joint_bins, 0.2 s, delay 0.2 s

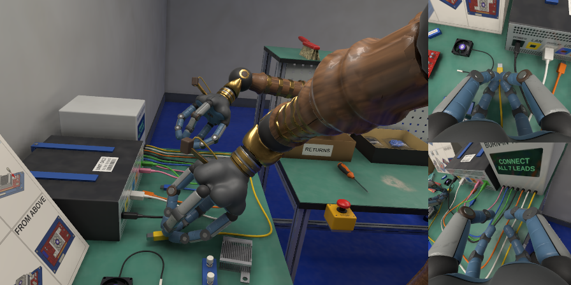R joints 98 43 -90 101 85 -57 109, 672 -433 60, 63 54 -56, -18 -59 -78, 36, tips 0 -28 179, 28 0 179, 0 27 179, -27 0 179. L joints 12 85 -122 102 -147 76 73, 723 -41 36, 68 7 -73, 59 -65 48, 6, tips 0 13 178, 12 0 178, 2 -13 179, -13 2 178. Torso joints 342. Camera 745 492 454, -15 -91 -39, -99 13 8

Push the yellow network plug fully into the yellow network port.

128 128 128 128 128 128 128 47 128 128 128 128 128 128 128 128 128 128 128 128 125 131 127 135 116 140 136 0 128 128 128 128 128 128 128 128 128 128 128 128 128
